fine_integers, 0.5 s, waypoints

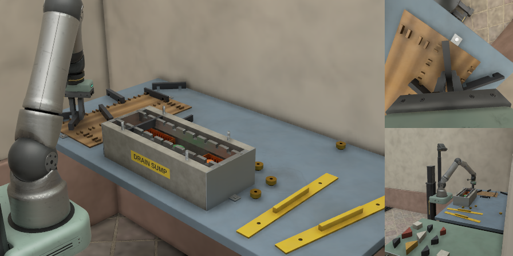R 396 355 36, 0 0 -100, -62 78 1, 14. Base. Camera -529 -1147 777, 63 65 -42, 71 -70 -2
39559,35481,3575,10294,-29655,-97,1371,0,0,0

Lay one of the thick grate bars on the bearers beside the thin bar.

40768,26182,14063,6911,-30435,5,0,1,1,0
